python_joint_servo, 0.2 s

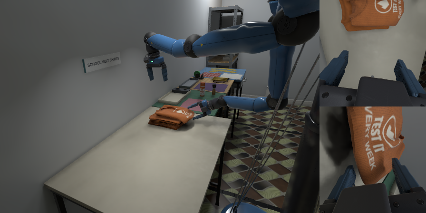R joints 26 -13 95 56 -38 -153, 509 -300 69, 88 14 -46, 46 -1 89, 74. L joints -26 73 28 8 -104 -75, 662 -105 346, -11 -10 -99, -97 22 9, 94. Torso joints 772. Base. Camera 166 894 619, 41 -83 -37, -90 -43 -3
right.servo_j([0.460, -0.235, 1.658, 0.981, -0.668, -2.669])
right.gripper.move(0.074)
left.servo_j([-0.457, 1.269, 0.491, 0.142, -1.814, -1.302])
left.gripper.move(0.094)
torso.move(0.772)
base.move(0.000, 0.000, 0.000)

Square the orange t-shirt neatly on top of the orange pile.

right.servo_j([0.498, -0.214, 1.644, 1.001, -0.722, -2.698])
left.servo_j([-0.457, 1.267, 0.495, 0.142, -1.816, -1.302])
